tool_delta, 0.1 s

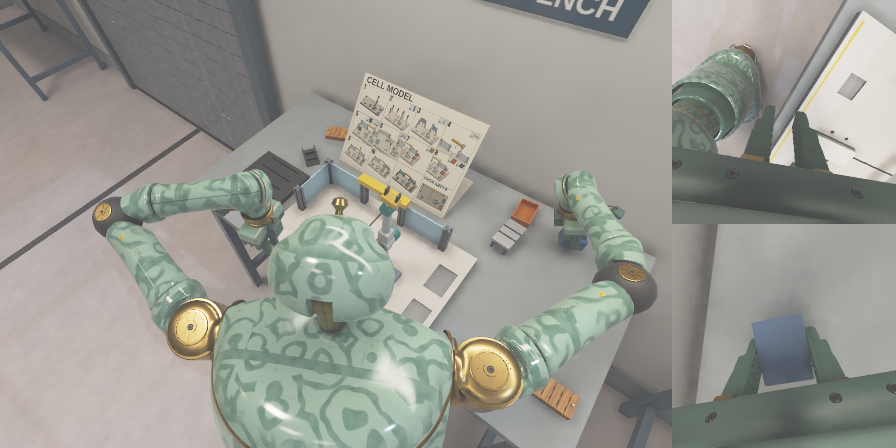R 595 882 541, 37 93 -8, -29 3 -96, 44. L -212 753 471, 0 100 0, 43 1 90, 20. Base. Camera 909, -6 82 57, 100 7 0

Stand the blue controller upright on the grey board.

R514500467499500500489 L500499500 B500500500
